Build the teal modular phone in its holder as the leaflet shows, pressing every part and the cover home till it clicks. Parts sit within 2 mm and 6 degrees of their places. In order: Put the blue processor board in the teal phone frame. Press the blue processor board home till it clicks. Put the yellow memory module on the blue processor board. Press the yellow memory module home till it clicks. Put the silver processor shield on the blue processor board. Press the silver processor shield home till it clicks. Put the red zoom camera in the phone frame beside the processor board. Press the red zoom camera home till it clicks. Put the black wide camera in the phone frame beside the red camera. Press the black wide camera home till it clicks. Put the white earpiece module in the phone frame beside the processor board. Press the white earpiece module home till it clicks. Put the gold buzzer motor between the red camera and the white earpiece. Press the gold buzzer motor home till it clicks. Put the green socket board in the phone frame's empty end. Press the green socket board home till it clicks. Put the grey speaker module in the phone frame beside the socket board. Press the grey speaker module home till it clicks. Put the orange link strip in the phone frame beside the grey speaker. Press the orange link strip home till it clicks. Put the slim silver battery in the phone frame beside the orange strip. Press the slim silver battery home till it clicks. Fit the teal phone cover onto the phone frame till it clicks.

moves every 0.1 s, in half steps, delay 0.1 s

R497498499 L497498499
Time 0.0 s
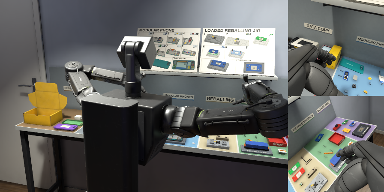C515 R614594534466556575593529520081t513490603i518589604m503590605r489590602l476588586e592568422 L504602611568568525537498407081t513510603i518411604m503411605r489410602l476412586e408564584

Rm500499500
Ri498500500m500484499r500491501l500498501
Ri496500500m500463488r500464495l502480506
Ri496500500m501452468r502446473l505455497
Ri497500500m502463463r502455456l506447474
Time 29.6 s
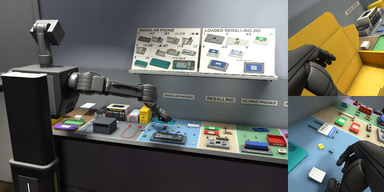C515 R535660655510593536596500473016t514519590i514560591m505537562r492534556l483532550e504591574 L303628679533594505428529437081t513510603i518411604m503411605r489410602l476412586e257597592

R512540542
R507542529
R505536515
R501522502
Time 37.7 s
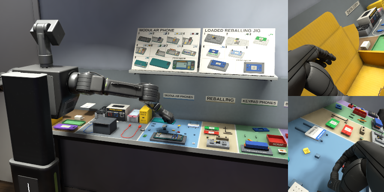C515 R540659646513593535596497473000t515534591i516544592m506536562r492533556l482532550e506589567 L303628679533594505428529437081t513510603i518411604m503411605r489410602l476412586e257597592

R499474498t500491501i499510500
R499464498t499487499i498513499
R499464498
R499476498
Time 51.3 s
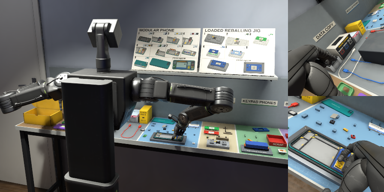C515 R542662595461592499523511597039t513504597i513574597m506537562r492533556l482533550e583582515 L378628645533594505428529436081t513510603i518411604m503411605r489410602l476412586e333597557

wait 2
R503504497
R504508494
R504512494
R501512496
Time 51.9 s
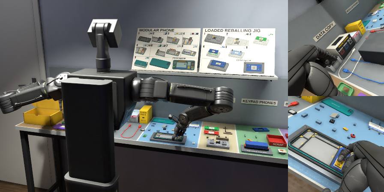C515 R542662595461592499523511597039t513504597i513574597m506537562r492533556l482533550e583582515 L378628645533594505428529436081t513510603i518411604m503411605r489410602l476412586e333597557

R499514496
R497518497i499501500
R497520497i499501501
R498522494496500499500
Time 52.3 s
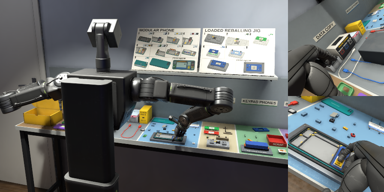C515 R542664595461592500523510597038t513504597i513574596m506537562r492533556l482533550e583582515 L378628644533594505428529436081t513510603i518411604m503411605r489410602l476412586e333597557

R498520494
Ri498502503
Ri498502504
hold
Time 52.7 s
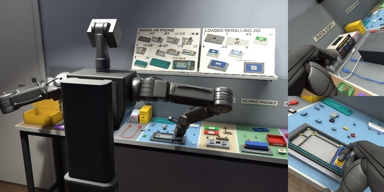C515 R542664595462593501523508597038t513504597i514574595m506537562r492533556l482533550e583582515 L378629644533594505428529436081t513510603i518411604m503411605r489410602l476412586e333597557

Ri497503505
hold
R498524494i497504504
R498530494
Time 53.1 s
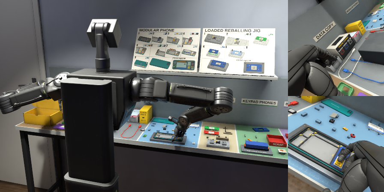C515 R542664595462593501523508597038t513504596i513573596m506537562r492533556l482533550e583582515 L378628644533594505429529436081t513510603i518411604m503411605r489410602l476412586e333597557

Ri497505504
hold
Ri497505504
Ri497506504
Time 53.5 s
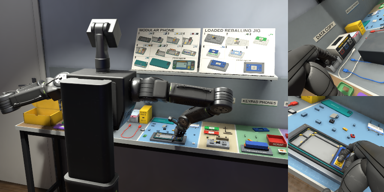C515 R542664595463593502523507597038t513504597i513573596m506537562r492533556l482533550e583582515 L377628644533594506429529436081t513510603i518411604m503411605r489410602l476412586e333597557

hold
R498526494t500502496i498500499
R496510495t500508494i500493495
R497490497t500504499i500498500
R498460507494500502500t500503500i500494500m500500499r500500499l500500499
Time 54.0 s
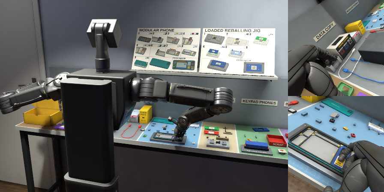C515 R542664595462593501523509597033t513509593i513572594m506537562r492533556l482533550e583583515 L378629644533594505429529436081t513510603i518411604m503411605r489410602l476412586e333597557

R497436522501500497500t500505499i501494498m500500497r500500497l500500498
R491438551510504492500i501493496l501500498
R488452580518506486500t500500497i500500497m500500501r500500501l500500501e505506553
R487470603524508482500t500500498i500499499
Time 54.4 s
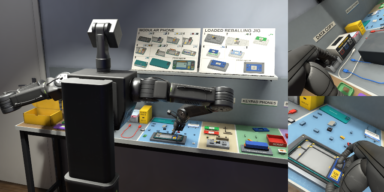C515 R541655600465594503524506597024t513514592i514564592m506537560r492533553l482533548e583581515 L378628644533594505428529436081t513510603i518411604m503411605r489410602l476412586e333597557

R490484613525508479500i500498500
R489492615523508480500t500504499i500494499m500500499r500501499l500500499
R489494615519508481500t500502500i499500500m499500500r500501500l501500500
R487496616515508482500t500502500i500498499r500500499
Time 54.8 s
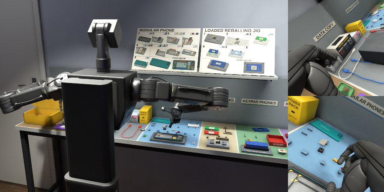C515 R540652621477596517528490595023t513514590i514562591m506537562r492534555l482533550e583585530 L378628645533594505428529436081t513510603i518411604m503411605r489410602l476412586e333597557

R487500616510506484500i500502500m500500501r500500501l500500501e471524606
R487504616504506486500e464520609
R490508611501506489500e459510606
R490512600499504490500e456514592
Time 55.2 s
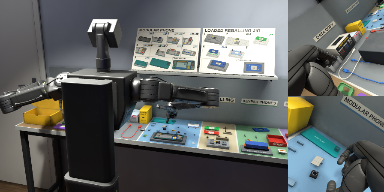C515 R538652642486597522530483594022t513516590i514563591m505537562r492534556l482533550e578590549 L378628645533594505428529436081t513510603i518411604m503411605r489410602l476412586e333597557

R493518582499504492500e458514577
R494526559
R497534537
R499528517499500498500
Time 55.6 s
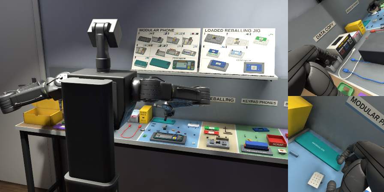C515 R536656656490597521532483593022t513516590i514564591m505537562r492534556l482533550e571592563 L378629645533594505428529436081t513510603i518411604m503411605r489410602l476412586e333597557

hold
R502504499
hold
hold
R487512500
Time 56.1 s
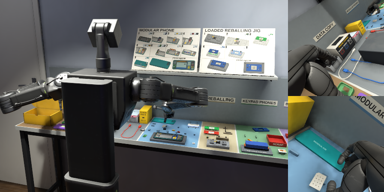C515 R536659658491597521531483593022t513516590i514564591m505537562r492534556l482533550e569594565 L378629645533594505428529436081t513510603i518411604m503411605r489410602l476412586e333597557

R476528504
R468544506
R471552507
R483548506502500499500
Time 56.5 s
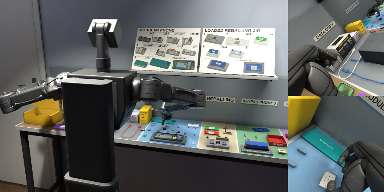C515 R532664659491597521531483593022t513516590i514564591m505537562r492534556l482533550e567597567 L378629645533594505428529436081t513510603i518411604m503411605r489410602l476412586e333597557

R496540501
R504524499
hold
hold
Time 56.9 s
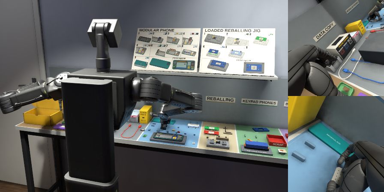C515 R531671660491597521531482593022t513516590i514564591m505537562r492534556l482533550e563602569 L378629645533594505428529436081t513510603i518411604m503411605r489410602l476412586e333597557

hold
Rt501504500i500495500
hold
Rt501504500
Rt501503500i501496500
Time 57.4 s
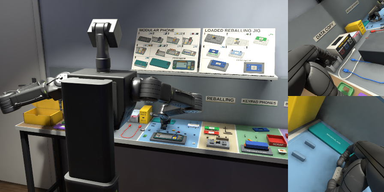C515 R531671660491597522531482593017t514519590i514560591m505537562r492534556l482533550e563602569 L378629645533594505428529436081t513510603i518411604m503411605r489410602l476412586e333597557

Ri500496500
Rt500502500i500496500
Rt500502500i500496500
Rt500503500i500496500
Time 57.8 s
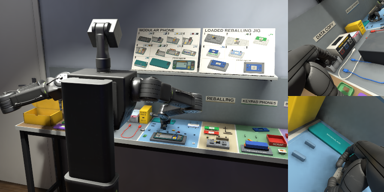C515 R531671660491597522531482593012t514521590i514555591m505537562r492534556l482533550e563602569 L378629645533594505428529436081t513510603i518411604m503411605r489410602l476412586e333597557

Rt500503500i500496500
Rt500504500i500496500
Ri500496500
Rt500503500i500495500
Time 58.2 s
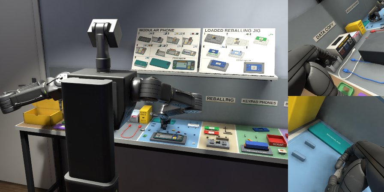C515 R531671660491597522531482593006t514525590i515551591m505537562r492534556l482533550e563602569 L378629645533594505428529436081t513510603i518411604m503411605r489410602l476412586e333597557

Rt500503500i500495500
Rt500503500i500495500
Rt500503500i501495500
Rt500504500
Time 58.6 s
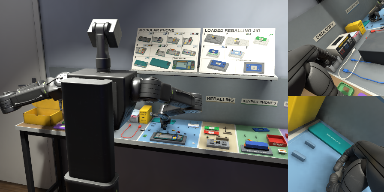C515 R531671660491597522531482593000t514528590i516546592m505537562r492534556l482533550e563602569 L378629645533594505428529436081t513510603i518411604m503411605r489410602l476412586e333597557

Rt500504500
Rt500504500
Rt500504500
Rt500505500
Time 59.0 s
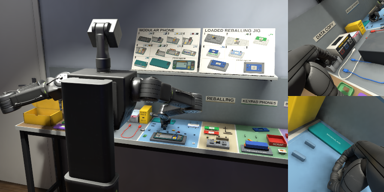C515 R531671660491597522531482593000t514532591i516543592m505537562r492534556l482533550e563602569 L378629645533594505428529436081t513510603i518411604m503411605r489410602l476412586e333597557

Rt500500499i500499499
Rt501503498i501496498m500500499r500500499l500500499
Rt501505496i501493496m500500497r500500497l501500498
hold
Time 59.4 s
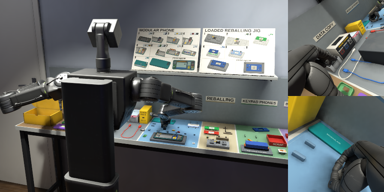C515 R531671660491597522531482593000t515533590i517542591m505537562r492534555l482533550e563602569 L378629645533594505428529436081t513510603i518411604m503411605r489410602l476412586e333597557

Rt501506497m500500497l501500498
Rm500500497r500500498l501500498
Rr500500498
Rm500500497r500500498l500500498
Rr500500498l500500498
